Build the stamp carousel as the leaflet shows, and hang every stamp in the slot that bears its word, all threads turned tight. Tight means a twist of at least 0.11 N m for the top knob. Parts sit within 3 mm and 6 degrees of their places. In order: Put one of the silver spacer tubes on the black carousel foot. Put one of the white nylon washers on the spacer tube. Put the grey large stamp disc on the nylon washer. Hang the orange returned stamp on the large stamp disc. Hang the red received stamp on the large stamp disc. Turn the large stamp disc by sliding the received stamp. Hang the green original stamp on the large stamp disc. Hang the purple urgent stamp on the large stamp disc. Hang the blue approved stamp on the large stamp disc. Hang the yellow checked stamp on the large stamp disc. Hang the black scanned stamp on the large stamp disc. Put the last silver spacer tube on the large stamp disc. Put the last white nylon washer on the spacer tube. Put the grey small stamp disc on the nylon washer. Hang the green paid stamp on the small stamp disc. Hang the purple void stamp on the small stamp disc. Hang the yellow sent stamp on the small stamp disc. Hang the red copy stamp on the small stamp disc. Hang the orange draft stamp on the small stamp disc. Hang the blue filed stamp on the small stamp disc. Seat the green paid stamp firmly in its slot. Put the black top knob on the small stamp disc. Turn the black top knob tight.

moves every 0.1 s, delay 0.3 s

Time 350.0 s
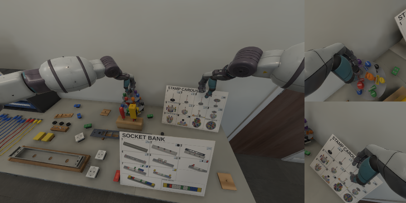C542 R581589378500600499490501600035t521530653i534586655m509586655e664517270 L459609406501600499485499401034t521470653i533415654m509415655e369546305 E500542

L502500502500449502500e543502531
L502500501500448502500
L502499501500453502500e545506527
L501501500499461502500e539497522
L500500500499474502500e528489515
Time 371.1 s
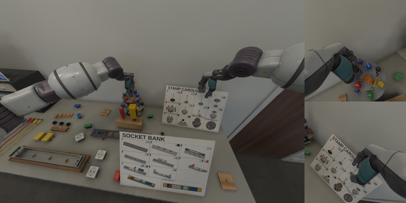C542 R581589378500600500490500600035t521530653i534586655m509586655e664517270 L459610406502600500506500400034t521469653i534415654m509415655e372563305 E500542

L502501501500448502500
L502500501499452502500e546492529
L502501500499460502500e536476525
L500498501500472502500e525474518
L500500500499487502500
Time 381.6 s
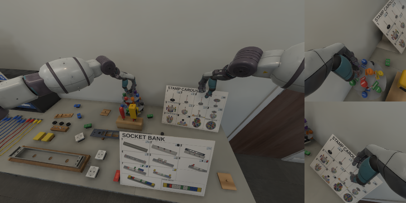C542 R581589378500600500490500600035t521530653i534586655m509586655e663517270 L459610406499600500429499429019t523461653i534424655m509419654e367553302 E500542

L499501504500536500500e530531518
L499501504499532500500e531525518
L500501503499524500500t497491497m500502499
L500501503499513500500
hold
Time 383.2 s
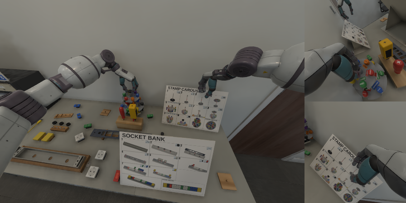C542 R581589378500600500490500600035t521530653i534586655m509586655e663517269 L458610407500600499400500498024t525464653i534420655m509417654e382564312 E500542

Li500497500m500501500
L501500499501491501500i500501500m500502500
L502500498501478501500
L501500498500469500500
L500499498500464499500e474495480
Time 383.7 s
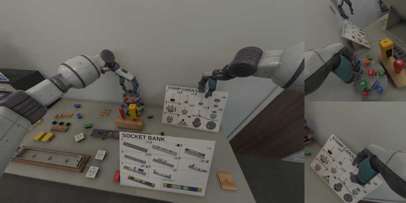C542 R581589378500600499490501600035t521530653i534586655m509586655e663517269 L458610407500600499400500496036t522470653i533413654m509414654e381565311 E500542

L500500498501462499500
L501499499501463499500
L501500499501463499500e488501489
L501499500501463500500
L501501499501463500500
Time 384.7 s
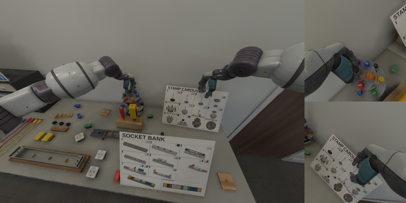C542 R581589378500600500490501600035t521530653i534586655m509586655e664517269 L459610406500600499479499402035t522470653i533415654m509415654e371564303 E500542

L502500501500449501500e542506530
L501500502500448502500
L501500501499451502500e546494529
L502500500499459502500e536477525
L500498501500471502500e525473519
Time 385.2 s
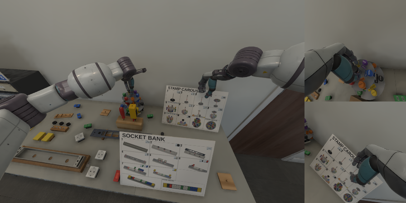C542 R581589378500600499490501600035t521530653i534586655m509586655e663517269 L460610406503600500565498424035t522470653i533415654m509415654e388568316 E500542

L499500500499486502500
hold
hold
hold
Lt500497500i500501500m500502500
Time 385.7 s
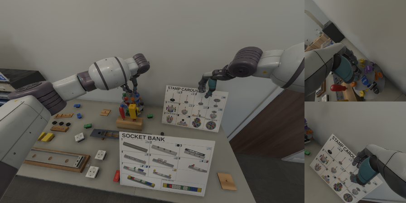C542 R581590378500600499490501600035t521530653i534586655m509586655e663517269 L460610406501600500595499468035t522470653i533415654m509415654e399560323 E500542

Lt500495500i500504500m500504500
Lm500504500
Lt500495500i500504500m500499500
Lt500496500i500504500m500499500
Lt499496500
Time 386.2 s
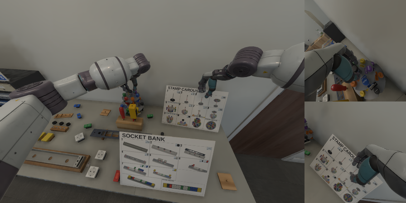C542 R581589378500600500490500600035t521530653i534586655m509586655e663517269 L460610406500600499595499467028t522466653i533418654m509417654e399560323 E500542

Lt499496500i500504500
Lt500496500i500499500
Lt500499500i501500500m500501500
Lt501496498i500502499m500503499
L500500500t501495498i500504499
Lt500496498i499502499
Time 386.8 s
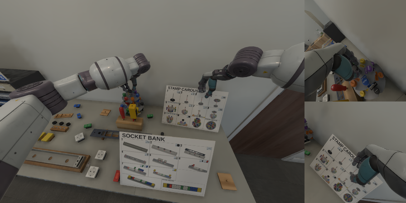C542 R581589378500600500490501600035t521530653i534586655m509586655e663517269 L460610406501600499595499467021t522461653i534421654m509416654e399560323 E500542

L500499500500504500500t500495499e495491499
L500499500500516500500e483480495
L500499499500529500500i500502500
L499500498500542500500e460487479
L498500499500550499500t500494498i500502500m499503499e454496472
L497500499500552499500m499504499
L497500500500551499500t499493498
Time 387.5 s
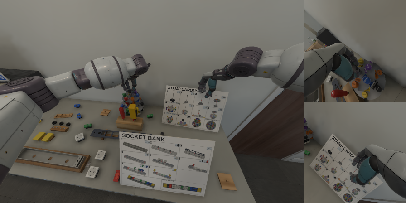C542 R581590378500600499490501600035t521530653i534586655m509586655e663517269 L460610406500600499580500440020t522460653i533422654m509416654e388553319 E500542

L497500500501549498500e464497472
L497500501501546498500t498492498
L496500501500541498500i500502500m501501500
L496500502500537498500
L497500503500535498500
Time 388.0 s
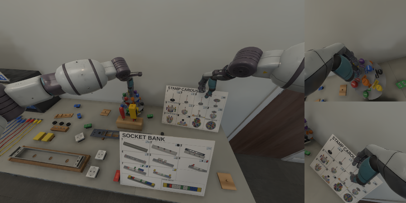C542 R581589378500600500490500600035t521530653i534586655m509586655e663517270 L460610406498600499498499400019t523461653i533423654m508418654e370552305 E500542

L497500504500534499500m500502499e498500498
L498501504500533499500t497492498e503502503
L498501503500533499500
L498501503499535499500
L499500504499537500500e523523515
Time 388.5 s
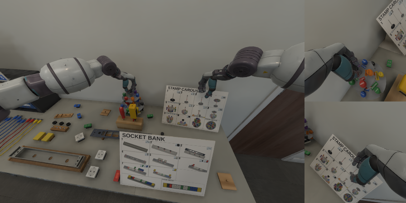C542 R581589378500600500490500600035t521530653i534586655m509586655e664517270 L459610406498600500435499424019t523461653i534424654m509418654e367553303 E500542

L500501505500536500500e531533518
L500501504500532500500i499501499e531527518
L500501504499526500500
L501501504499515500500
hold
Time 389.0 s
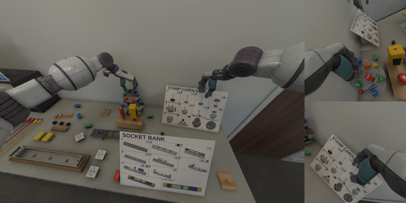C542 R581589378500600500490500600035t521530653i534586655m509586655e664517270 L459610406500600501402500480019t524461653i534423654m509418654e378565310 E500542

Lt495493498i500503499
hold
Lt496495499i500502500m500501500
Lt499499500i499500500
Lt501500500i499499500m500499500
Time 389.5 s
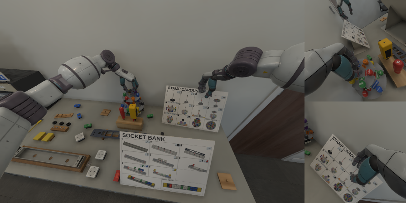C542 R581589378500600500490500600035t521530653i534586655m509586655e664517270 L458610407500600500400500499019t524460653i534423654m509418654e382565313 E500542

Lt500501500
Li500499500m500499500
Lt498500500i500499500m500498500
Lt498502499i500497500m500496500
Lt498503499i500497499
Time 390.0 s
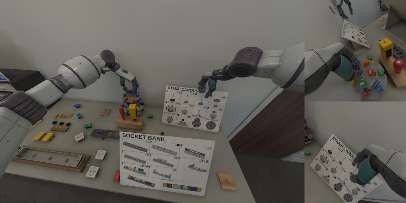C542 R581590378500600500490500600035t521530653i534586655m509586655e663517270 L459610407500600500400500499024t525463654i534420654m509417654e382565312 E500542

Li499497499m500499500
Lt500501500i500499500m500501500
L500500499500497500500t499503500i500499500
L500500499500486500500i500499501
L500500499500474500500
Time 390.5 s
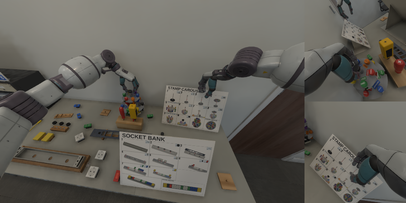C542 R581590378500600499490501600035t521530653i534586655m509586655e663517269 L459610407500600500400500498030t523466653i533416654m509414654e383565312 E500542

L500500498500466500500t499501500
L500500498500463499500t499501500m500500501e474495480
L500500498501462499500
L501500499501463499500
L501500499501463499500e490502490
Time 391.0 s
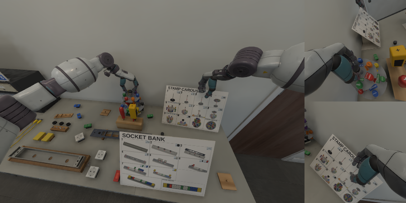C542 R581589378500600500490500600035t521530653i534586655m509586655e664517269 L459610406499600499412498452033t522469653i533415655m509414654e373564305 E500542

L501499500501463499500
L501500500501463500500
L501500500501462500500
L501500500501458500500
L501500500501455501500e521504518
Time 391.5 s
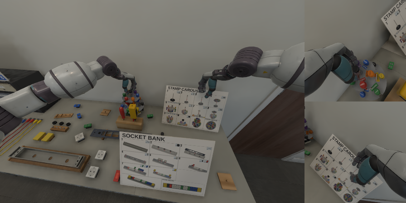C542 R581589378500600500490501600035t521530653i534586655m509586655e664517269 L459610406500600498464499407034t522469653i533415655m509414655e369564301 E500542

L502500501500452501500
L502500501500449501500e539505528
L502500501500448502500
L501500501500449502500e548503530
L501502500499455502500e542493527
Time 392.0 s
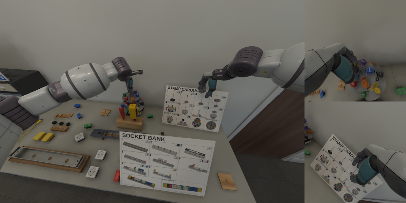C542 R581589378500600500490501600035t521530653i534586655m509586655e663517269 L460610406503600500547498412034t522469653i533415655m509414655e381568311 E500542

L501499501499463502500e532476523
L501498501499477502500e520473516
L500499500499490502500
hold
L499499500500500500500
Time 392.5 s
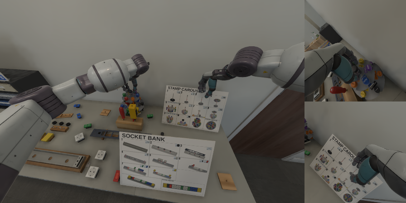C542 R581589378500600500490501600035t521530653i534586655m509586655e663517269 L460610407501600501594499466034t522469653i533415655m509414655e398562323 E500542

hold
Li500501500m500501500
Lt500497500i500504500m500505500
Lt500496500i500505500m500506500
Li500505500m500506500
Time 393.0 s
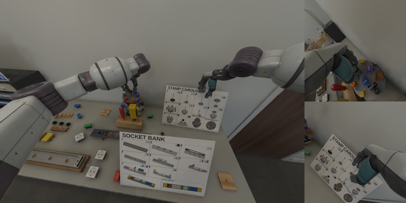C542 R581589378500600500490500600035t521530653i534586655m509586655e664517269 L460610406501600500595499469034t522469653i533415655m509414655e399561323 E500542

Lt499497501i500505500m500500499
Lt499497500i500505500m500500499
Lt500496500i500505500
Lt500495500i500501500
hold
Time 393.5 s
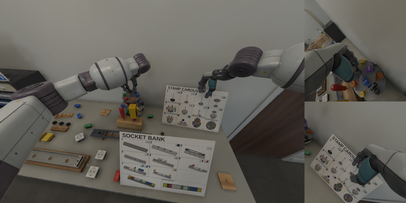C542 R581589378500600500490501600035t521530653i534586655m509586655e664517269 L460610406501600500595499468024t521465653i533422655m509418654e399561323 E500542

Lt500498499i500503499m500502499
Lt501495498i499506498m499504499
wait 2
L501500500500509500500m500503499e490485498
L500500499500522500500e477477493
L499499498500535500500i500504499
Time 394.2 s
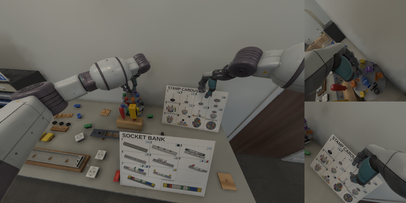C542 R581590378500600499490501600035t521530653i534586655m509586655e664517269 L460610406501600500595499468020t521462653i533424655m509419654e399561323 E500542

L499500498500546500500t500494499
L499500499500551499500i500505499m500503499
L498500499500552499500t500492498i499505499m500504499
L497500499500551499500
L497500500500548499500e467497473
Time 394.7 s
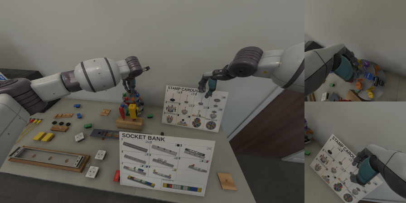C542 R581589378500600500490500600035t521530653i534586655m509586655e664517269 L460610406499600499553499415019t522462653i534425654m509419654e382554314 E500542

L497500501501544498500
L496500501501539498500
L496500502500536498500
L497500503500534499500e496498496
L497500503500534499500
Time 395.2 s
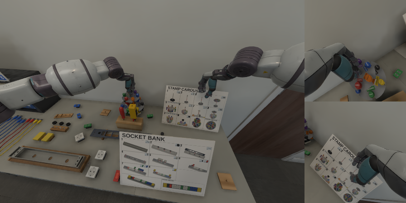C542 R581589378500600500490500600035t521530653i534586655m509586655e663517269 L459610406499600500469499405019t523462653i534425655m509420654e367553303 E500542

L496500503499534499500t498491498m500502499
L497501503499534499500
L498501504500535500500
L498500504500537500500e526527517
L498501504499535500500e532534519
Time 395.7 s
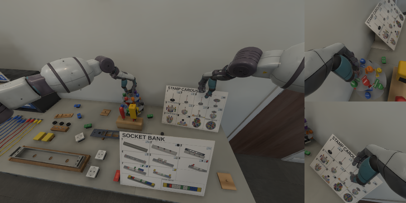C542 R581590378500600500490500600035t521530653i534586655m509586655e663517270 L459610406499600500418499443019t523462653i534425655m509420654e369555304 E500542

L499502503499530500500t497492498e531522519
L500501503499521501500
L500501502499510501500
hold
L499501502
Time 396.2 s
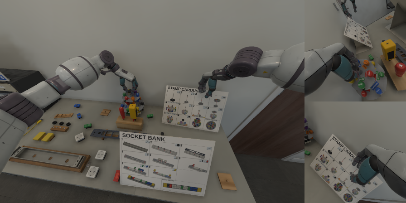C542 R581589378500600500490500600035t521530653i534586655m509586655e663517270 L459610406500600500400500497019t523462653i534425655m509420654e382566312 E500542

hold
Lt498496499i499502500m500501500
Lt500501500i500501500m500501500
Li500499500m500499500
Lt500501500
Li500499500m500498500
Lt499501500i499500499m500498500
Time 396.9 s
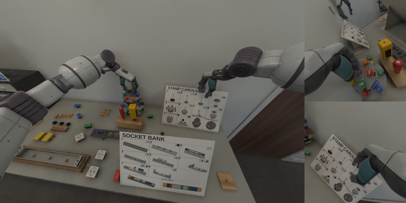C542 R581589378500600500490500600035t521530653i534586655m509586655e663517270 L458610407500600500400500499020t523463653i534425655m509419654e383566313 E500542

Lt499505500i499497499m500495500
Lt499507500i499492499m500495500
Lt499505500i499492499
Lm500499500
Lt500499500i500499500m500501500
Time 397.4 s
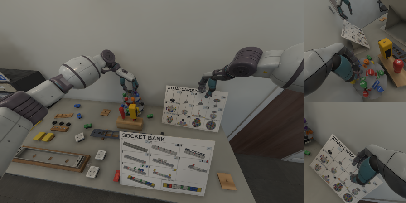C542 R581590378500600500490500600035t521530653i534586655m509586655e663517270 L458610407500600500400500499028t522466653i534419655m509416654e383566313 E500542

Li500501500
L501500500500493500500
L501500499500480500500i500501500
L500500499500470499500
L499500498501465499500e472497479
